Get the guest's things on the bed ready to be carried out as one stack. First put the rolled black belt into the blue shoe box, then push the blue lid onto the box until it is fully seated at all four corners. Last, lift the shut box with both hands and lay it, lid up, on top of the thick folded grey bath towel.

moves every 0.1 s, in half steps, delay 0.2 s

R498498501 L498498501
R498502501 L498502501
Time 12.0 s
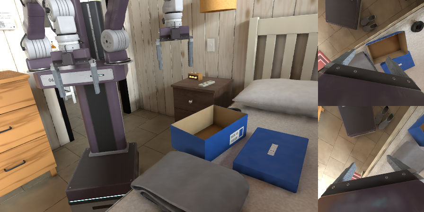C522 R427549416500600500600500507110e387457459 L515539448500600500600500507110e470443484

R498510501e500512500 L498510501e500512500
R498520501e500522500 L498520501e500524500
R498530501e500534500 L498530501e498534501
R498540501e500540500 L498538501e500540500
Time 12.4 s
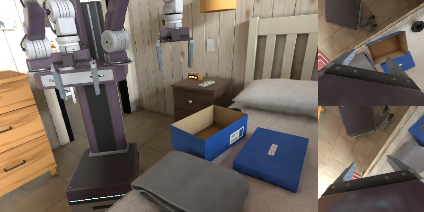C522 R427552416500600500600500507110e387459459 L515541448500600500600500507110e470446484

R498550501e502546499 L498548501e502544499
R498552501e502546499 L498550501e504544498
R498546501e502544499 L498546501e502542499
R498540501e500540500 L498540501e500542500
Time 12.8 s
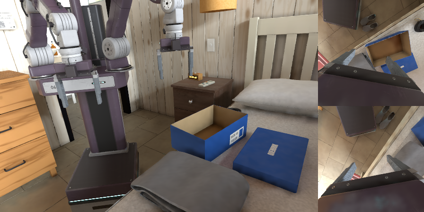C522 R427562416500600500600500507110e387468459 L515551448500600500600500507110e471455484

R499540503e500540500 L496538502e500542500
R499538503e498540501 L496538502e498542501
R498538501e500542500 L498538501e500542500
R498540501e500542500 L499540503e500542500
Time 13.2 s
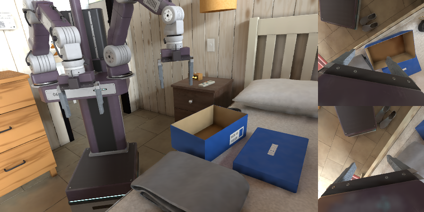C522 R427571416500600500600500507110e388477459 L515560448500600500600500507110e471463484

R498540501e500542500 L499540503e500542500
R498540501e500542500 L498540501e500542500
R498540501e500542500 L498540501e500542500
R498542501e500542500 L498540501e500542500
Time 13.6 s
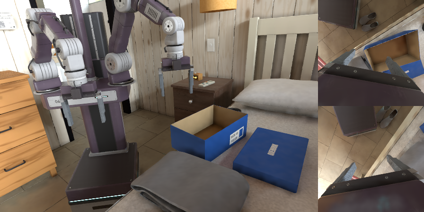C522 R427580416500600500600500507110e387486459 L515569449500600500600500507110e471472484

R498540501e500542500 L498540501e500542500
R498538501e500542500 L498538501e500542500
R498538501e500542500 L498538501e500542500
R498540501e500542500 L498538501e500542500
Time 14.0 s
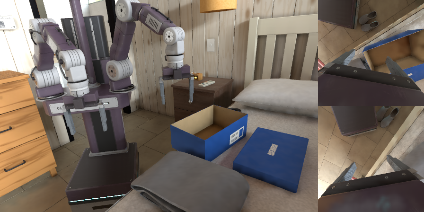C522 R427589416500600500600500507110e387495459 L515578448500600500600500507110e471481484

R498540501e500542500 L498538501e500542500
R498538501e500542500 L498538501e500542500
R498532501e499540503 L498532501e496540502
R498522501e497532504 L498520501e497532504
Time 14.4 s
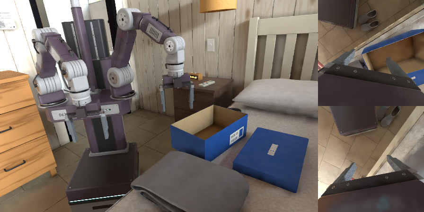C522 R427598416500600500600500507110e387504459 L515587448500600500600500507110e471490484

L498508501e498518501
hold
hold
hold
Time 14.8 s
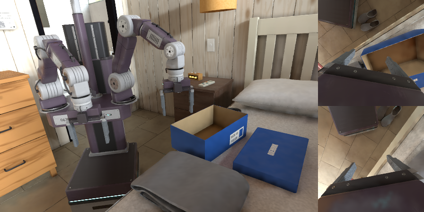C522 R427600416500600500600500507110e387508460 L515590448500600500600500507110e470494484

hold
L538490529495478496500
L577482559492456489500
L594480574489448488500
L594484574491446487500
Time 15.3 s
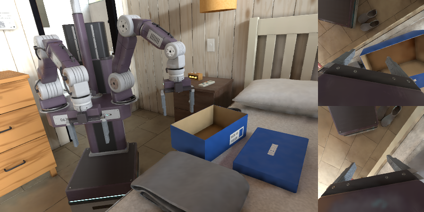C522 R427601416500600500600500507110e387508459 L521589452502600498598498518110e471494487

L596492573491446487500
R500500500 L596500573490446485500
L597506575492446484500
L597510575492446484500
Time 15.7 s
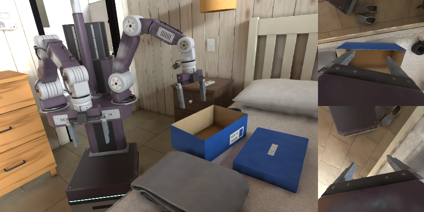C522 R427600416500600500600500507110e387508459 L541586467512599493584494554110e477496493

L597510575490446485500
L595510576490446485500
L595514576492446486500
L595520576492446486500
